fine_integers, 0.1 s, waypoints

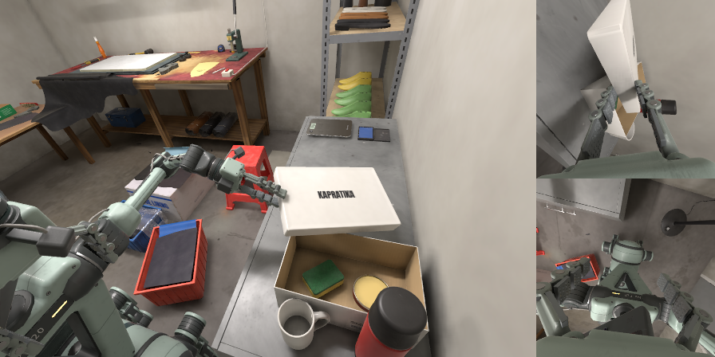R 329 51 337, 0 0 -100, 0 -100 0, 116. L 508 431 204, 90 3 -44, 44 -7 89, 36. Camera 679 2 665, -30 70 -65, 95 30 -12
32912,5063,33675,31411,-3,11,11600,50785,43140,20355,15971,15133,10244,3553

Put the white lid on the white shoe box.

32955,5056,33661,31424,-9,-9,11598,52368,38394,19960,16041,15040,10081,2926
